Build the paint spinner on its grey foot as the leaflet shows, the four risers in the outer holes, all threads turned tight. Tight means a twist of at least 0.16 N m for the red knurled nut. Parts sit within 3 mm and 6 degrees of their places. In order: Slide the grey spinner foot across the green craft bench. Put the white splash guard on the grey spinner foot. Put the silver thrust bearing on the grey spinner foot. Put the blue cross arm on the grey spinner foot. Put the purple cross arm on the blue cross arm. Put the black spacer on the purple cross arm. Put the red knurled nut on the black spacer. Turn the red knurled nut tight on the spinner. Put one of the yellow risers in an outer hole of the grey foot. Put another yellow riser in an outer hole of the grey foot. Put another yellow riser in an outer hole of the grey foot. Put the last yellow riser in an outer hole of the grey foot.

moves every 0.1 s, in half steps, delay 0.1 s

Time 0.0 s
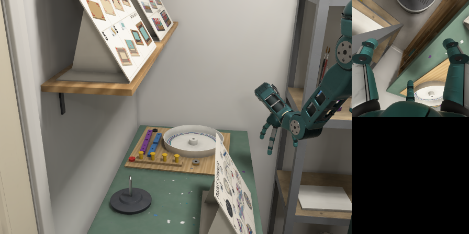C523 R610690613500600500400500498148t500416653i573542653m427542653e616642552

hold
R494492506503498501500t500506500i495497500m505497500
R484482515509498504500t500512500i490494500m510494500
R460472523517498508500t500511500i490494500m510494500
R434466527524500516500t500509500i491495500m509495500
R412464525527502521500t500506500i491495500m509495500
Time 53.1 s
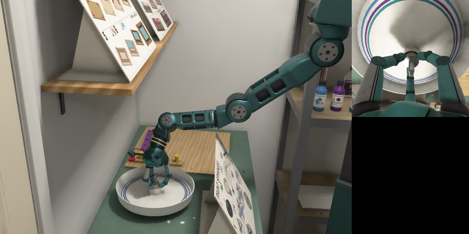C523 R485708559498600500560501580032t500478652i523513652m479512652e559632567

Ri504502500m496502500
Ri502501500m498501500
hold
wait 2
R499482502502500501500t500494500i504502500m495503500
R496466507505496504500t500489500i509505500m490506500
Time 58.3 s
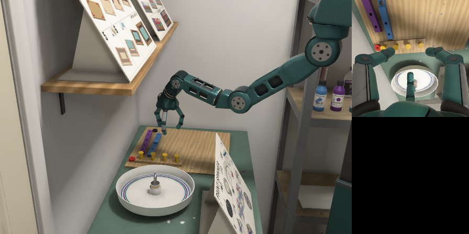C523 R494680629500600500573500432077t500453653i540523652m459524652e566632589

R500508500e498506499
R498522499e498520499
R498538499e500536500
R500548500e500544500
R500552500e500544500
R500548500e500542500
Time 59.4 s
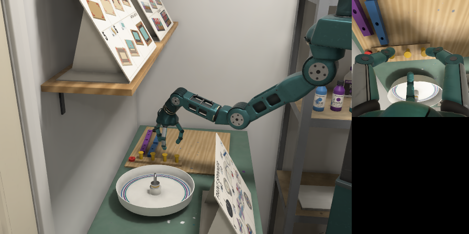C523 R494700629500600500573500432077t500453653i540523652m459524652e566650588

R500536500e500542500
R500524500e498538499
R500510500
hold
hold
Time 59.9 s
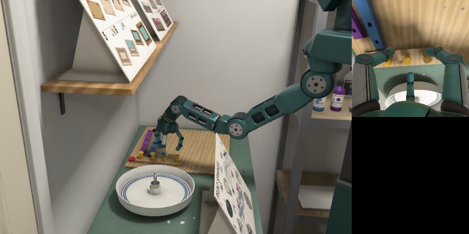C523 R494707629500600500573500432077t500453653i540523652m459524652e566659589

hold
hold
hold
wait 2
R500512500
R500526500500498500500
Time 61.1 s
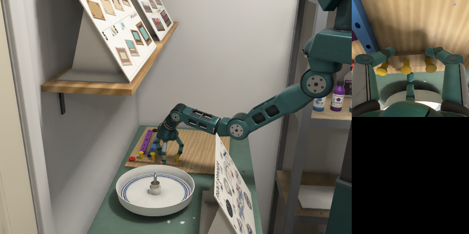C523 R494717629500600500574500432077t500453653i540523652m459524652e566660588

R500510500
hold
hold
hold
Rt500518500i493496500m512493501
Rm508495504
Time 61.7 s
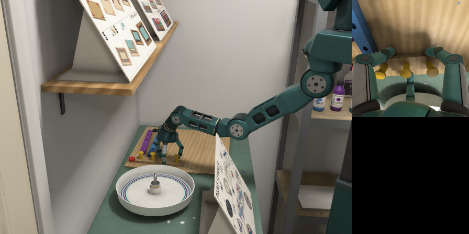C523 R494719629500600500574500432073t500456653i540523653m461523652e566660588

Rm508495504
Rm510494502
Rm511494501
R500502500m513493500
Rm513493499
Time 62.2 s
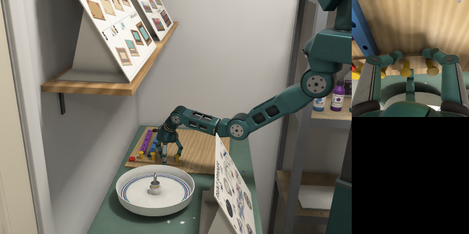C523 R494719629500600500574500432053t500471653i534520653m469518657e566660588

hold
R501502504
Rt500501500
Ri499499500
Rt500502499
Ri498499500
R506504502503498499500
R509504497
R513504493501498498500
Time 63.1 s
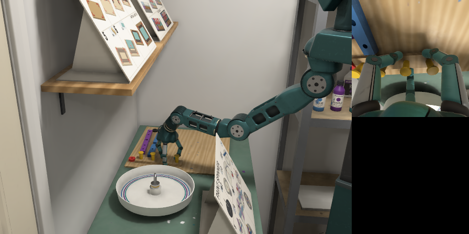C523 R494718628500600500574501433050t500471652i533519653m471517658e567661588

R515504492t500499501i501500500
R515504492498498499500i502501500
R513504491t500498502
R511506493499500497500i502501500
Rt500502500
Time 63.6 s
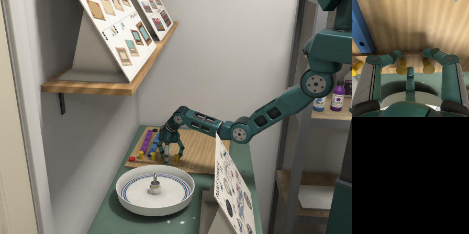C523 R496718627499600501575501434053t500468654i535520653m472516658e569663587

Rt500505498i499499500
hold
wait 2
R503506499t500502499m506496498
R499506502499502497500t500501500i499500500m502499500
R496506505t500499500i501500500m499500500
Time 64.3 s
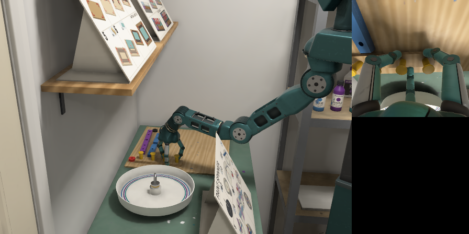C523 R496718627500600500575500434053t500468653i536521653m472516658e569663587

R493506508500502500500t500498500i501501500m499501500
R493506510500502500500t500497500i502501500m499501499
R493504510498502499500t500496500i503502500m499501499
R493504508489502501500t500494500i505503500m498501498
R496504505482500503500t500491500i509505500m495503495
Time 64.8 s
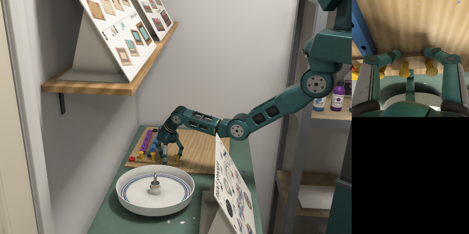C523 R494719629500600499574499433061t500465653i538522653m467519658e567660588

R499504502484500504500t500487500i513507500m488507493
R499502502491500501500t500491499i510506499m488507493
Ri504503500m493504498
R501502498i502501500m499500501
Ri496497500m502499502
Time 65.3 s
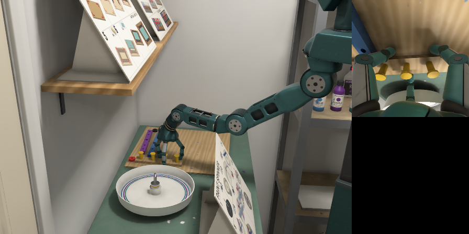C523 R494720629499599489574494433087t500452652i550529652m456525652e565657592

Ri495497500
Rt500501500i499499500
Rt500509499i490494499m511494498
Rt500510500i500500501m508495500
Rt500516501i501500501m510494503
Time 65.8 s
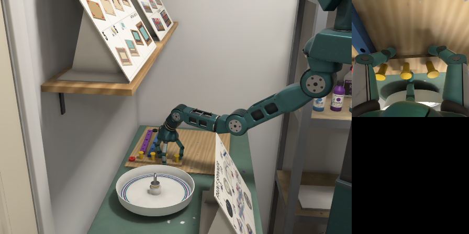C523 R494720629499599489574494433074t500457652i544525652m463522652e565657592

Rt500512501i488493500m508495503
Ri484491499m509495502
Rm510494501
Rt500502499m510494501
Rt500503499i495497500m511494501
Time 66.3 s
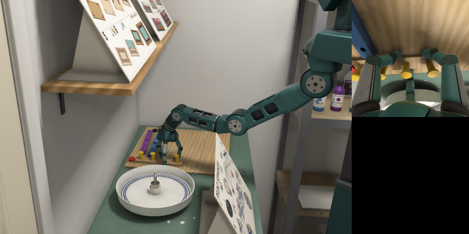C523 R494720629499599489574494433052t500470653i532519652m469518657e565657592

Rt500504499m513492499
Rt500505499
Rt500505499
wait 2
R503502499500500500500
R506502495
R509502492
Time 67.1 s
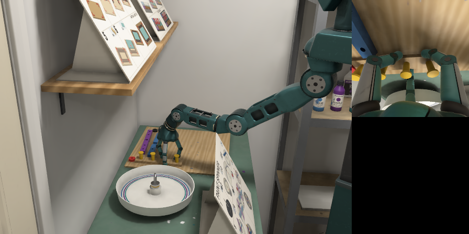C523 R494720629499599489574494433050t500471653i531518653m469518659e566657592

R511504491
R512504489498498499500t500500499
R515502486
R513502485t500500499i498499500
R510502486m513492497
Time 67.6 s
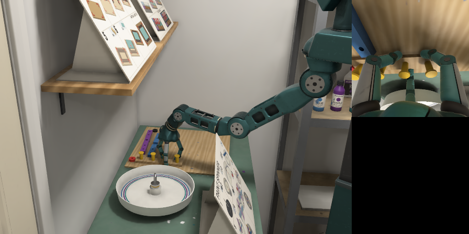C523 R495720628498599489575494434050t500470652i530517653m469518659e568660591

Rt500503500
Rt500504500i499500500
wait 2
Rt500501500
Rt500501499
R507504492
R510504486t500502498
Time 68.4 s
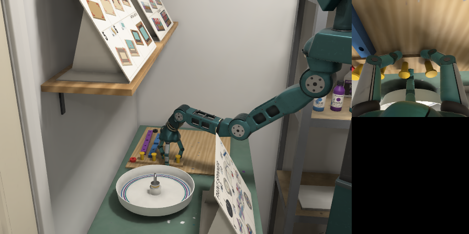C523 R496720628498599489575494434050t500470653i530517653m469518659e569661590

R516502482499500497500t500503498
R520502477t500504499
R522502477498500499500
R522502477498500499500
R522502477499500497500
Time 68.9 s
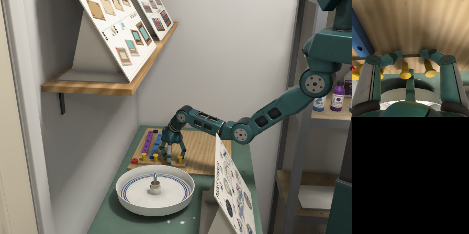C523 R499719625498599489576495435050t500471652i530517653m469518659e571664588

R522504477499500497500
R520504477498500499500
R522504477498500499500
R522504477497500497500
R517504480
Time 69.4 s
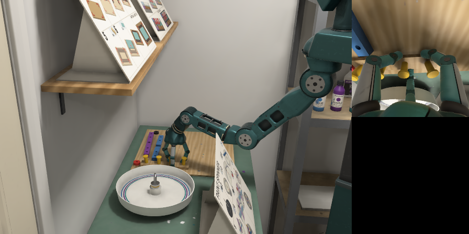C523 R502719622498599490577495437050t500471652i530517653m469518659e575669586

R514504483
hold
hold
hold
R510502488498502499500
R513502485
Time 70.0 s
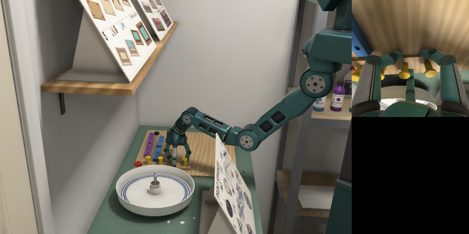C523 R504720620499599489578494437050t500472652i530518653m469518659e576670585

R513504485
hold
hold
hold
hold
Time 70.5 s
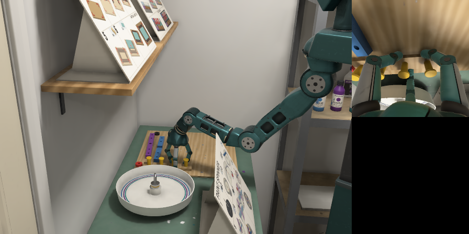C523 R505720619498599489578494438050t500472652i530518653m469518659e578671584

R504502495t500499500i499500500m507496499
R501502496t500499500m501500500
R500502500i501501500m499500500
R498500499t500498500i502501500m499501499
R498494499t500498500i503502500m499501499
R498488499t500497500i504502500m498501499
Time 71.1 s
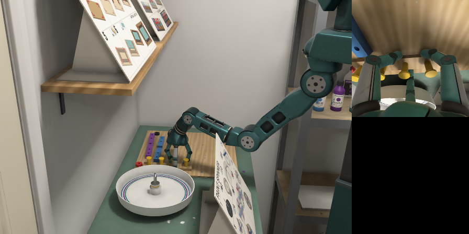C523 R505719619499599489578493437054t500470652i532518653m466519659e577670585

R500476500t500492500i508504499m497502496
R501466498t500486500i513507499m494504495
R501458498t500483500i513508499m490506495
R498456499t500489500i507504500m493504497
R497468501t500496500i501501500m497502498
